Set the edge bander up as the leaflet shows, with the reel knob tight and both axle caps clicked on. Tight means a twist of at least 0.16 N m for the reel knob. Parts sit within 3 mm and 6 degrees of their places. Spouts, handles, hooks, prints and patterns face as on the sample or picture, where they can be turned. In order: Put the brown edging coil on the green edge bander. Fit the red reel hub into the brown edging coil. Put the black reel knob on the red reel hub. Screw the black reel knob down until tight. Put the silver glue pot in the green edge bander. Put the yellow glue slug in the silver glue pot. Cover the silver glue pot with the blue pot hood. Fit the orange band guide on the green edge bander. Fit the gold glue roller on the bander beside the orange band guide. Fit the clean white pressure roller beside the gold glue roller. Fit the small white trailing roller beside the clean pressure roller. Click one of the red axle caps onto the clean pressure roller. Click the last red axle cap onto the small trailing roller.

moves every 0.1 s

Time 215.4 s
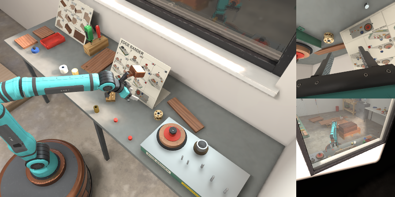C551 R483748465557577529454501589067

R435507545500491501500
R435507545500490501500
R435508544500490501500
R435509544500489501500
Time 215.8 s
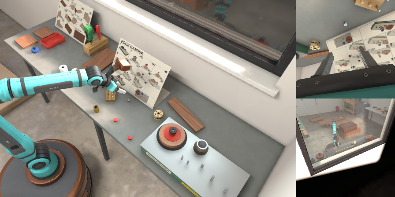C551 R461751481553578534445501583067

R435510544500489501500
R435510544500488501500
R435511544500488501500
R435511544500487501500
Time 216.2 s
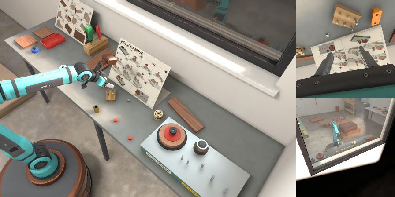C551 R442754495548578540435501576067

R435511544500487501500
R435512544501486501500
R435511544501486501500
R435512544501485501500
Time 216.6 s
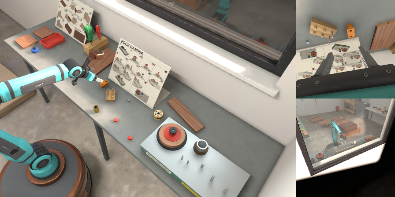C551 R422758509541579546425501566067

R435511545500485501500
R435511545500485501500
R435511545500485501500
R435511545500484501500
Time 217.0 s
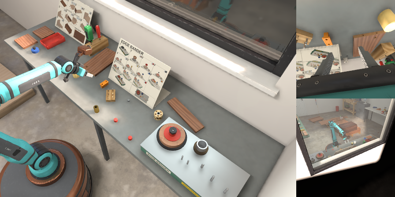C551 R402762523534579551416501554067

R435510544501484501500
R437510543501485501500
R442509539501486501500
R450508535500488501500
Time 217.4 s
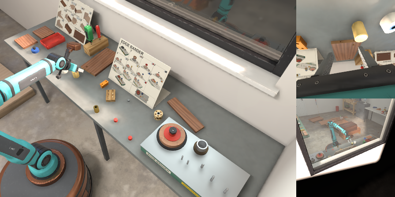C551 R384765536525579556408501540067

R460507528500490501500
R470506522500493501500
R482503514
R491501507
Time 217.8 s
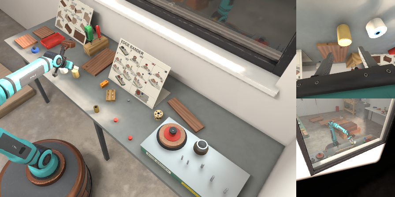C551 R375767543521579557406500533067

hold
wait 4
R500499499
R501500499
hold
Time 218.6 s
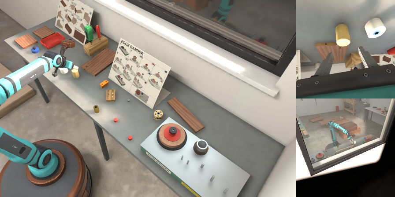C551 R374768543520579558405500533067

hold
hold
R499499499
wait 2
R501506501
R502513503
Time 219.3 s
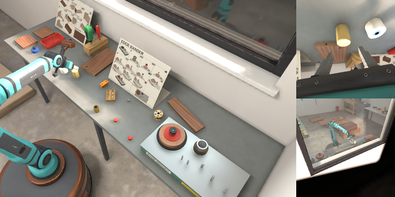C551 R374768543520579558405500533067

R503521505500499499500
R502523507
R502521506
R501516505501500500500
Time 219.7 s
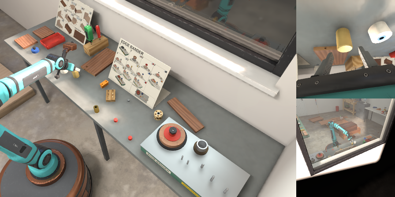C551 R375774545520579558405501532067

R501510502
hold
hold
R499500499500500500460
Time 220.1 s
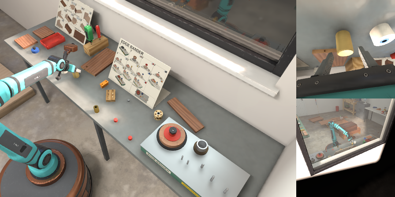C551 R376778546520579558405500532067

R499499499500500500460
R499499499500500500460
R500499499500500500460
R500499499500500500490
R500499499500500500490
R500499499500500500490
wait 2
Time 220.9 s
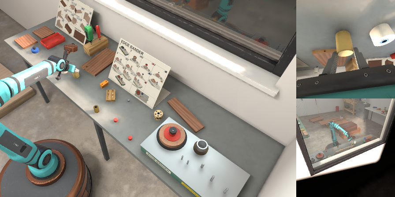C551 R376778546520579558405500532042

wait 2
R503489497500501500500
R509481493500502500500
R525474484500506500500
R541474474500510500500
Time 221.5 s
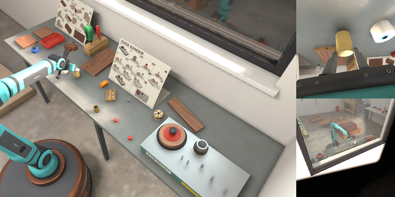C551 R378774545521579558406500534042

R555476465500514500500
R562477461500516499500
R565479459500517499500
R566480459500517499500
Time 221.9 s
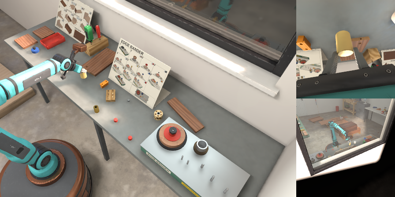C551 R396767534529579554412499548042

R566481459500517499500
R567480460500517499500
R567481460500517499500
R567481459500517499500
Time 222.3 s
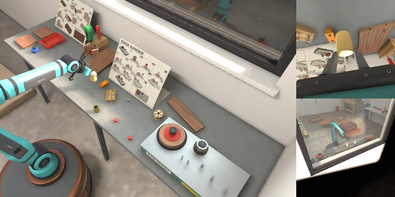C551 R416761522538579549422499562042

R567482459500517499500
R566482459499517499500
R566482459499517499500
R566483458499516499500
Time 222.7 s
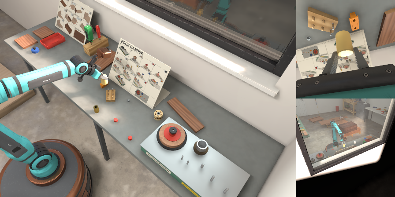C551 R434757511545579542432499574042

R567483458500516499500
R566484458500515499500
R566484458500515499500
R566485457500515499500
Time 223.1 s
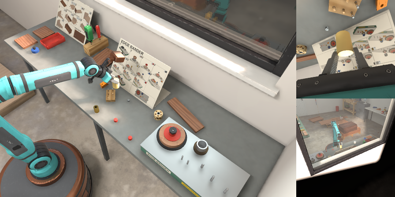C551 R454752498551579534445499584042

R565486457500514499500
R565486456500514499500
R565487456499513499500
R565488456499513499500
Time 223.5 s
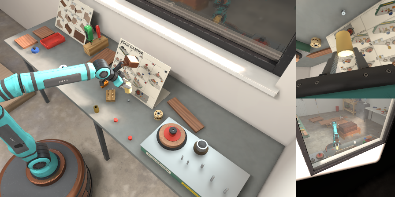C551 R476747483556579525459499591042

R564488455499513499500
R564489455500513499500
R563490454500512499500
R563491454500511500500
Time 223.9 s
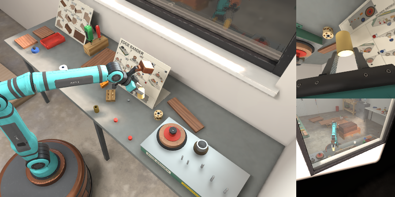C551 R496744469559579518472500596042

R562491453500511500500
R561492452500511500500
R561493452499511499500
R560494451499510499500
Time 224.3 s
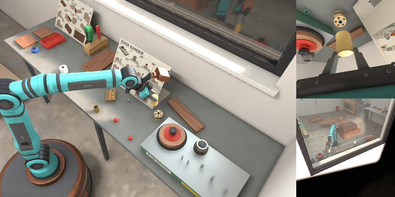C551 R513742456560579512482499598042

R559495451499510499500
R559496450500510499500
R558497449500510499500
R557499448500509499500
